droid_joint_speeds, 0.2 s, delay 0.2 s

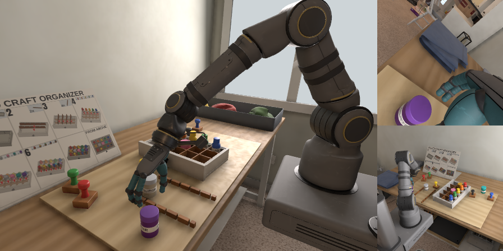R joints -37 27 -5 108 60 32 -94, 403 316 106, 0 0 -100, 21 98 0, 54, tips 13 6 104, 18 72 105, 3 73 105. Torso joints 507. Base. Camera 121 638 421, 48 -82 -32, -86 -52 4

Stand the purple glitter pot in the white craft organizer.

[0.01, 0.00, 0.00, -0.01, -0.01, 0.01, 0.00, 0.32, 0.000, 0.000, 0.000, 0.000, 0.000, 0.000, 0.000, 0.000, 0.000, 0.000, 0.000, 0.000, 0.00]
